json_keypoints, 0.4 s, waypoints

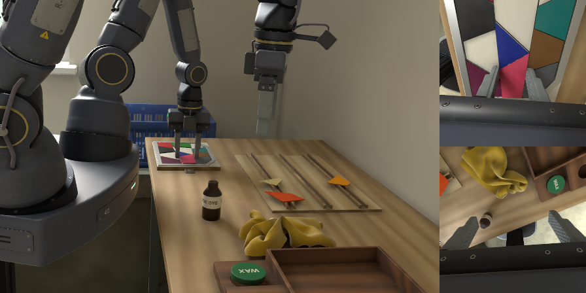R 445 -27 1046, 0 0 -100, 0 -100 0, 110. L 209 417 827, 0 0 -100, 95 31 0, 41. Base. Camera 500 -893 1244, -15 95 -28, 98 17 7
{"right": {"points": [445.2, -27.1, 1166.0, 445.0, 37.7, 1045.8, 444.9, -92.3, 1046.1]}, "left": {"points": [209.2, 417.1, 946.5, 238.1, 426.1, 826.5, 180.0, 407.4, 826.6]}, "base": [0.0, 0.0, 0.000]}

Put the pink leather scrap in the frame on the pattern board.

{"right": {"points": [444.7, -27.0, 1166.1, 444.6, 37.9, 1046.0, 444.6, -92.1, 1046.1]}, "left": {"points": [209.5, 416.3, 950.7, 245.7, 427.8, 830.7, 173.1, 405.0, 830.7]}, "base": [0.0, -0.2, -0.001]}
